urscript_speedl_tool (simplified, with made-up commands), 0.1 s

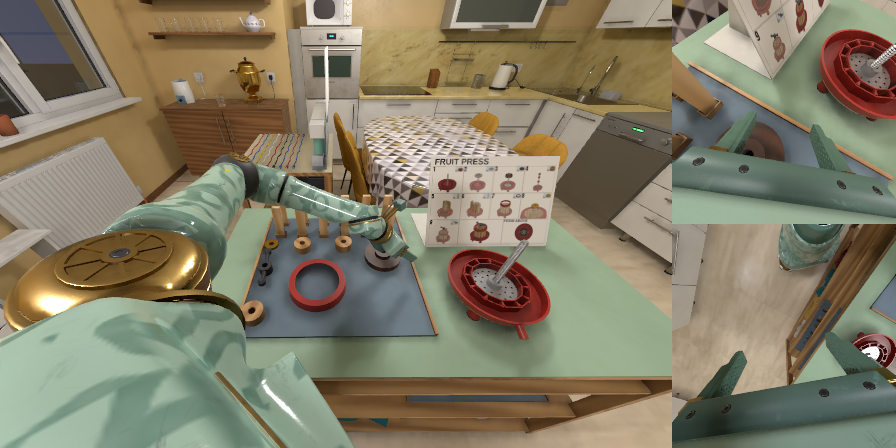R 413 186 -91, 0 100 0, -65 0 76, 110. L 201 480 464, 66 71 25, 34 2 -94, 75. Base. Head 50 40. Camera 564, 0 64 77, 100 0 0

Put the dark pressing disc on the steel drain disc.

right: speedl(in_tool([0.000, 0.000, 0.000, 0.00, 0.00, 0.00]), a=5)
right: rq_move(0)
left: speedl(in_tool([-0.096, -0.122, -0.074, 0.04, 0.08, -0.09]), a=5)
left: rq_move(82)
set_base([0.000, 0.000, 0.00])
set_head([0.00, 0.00])
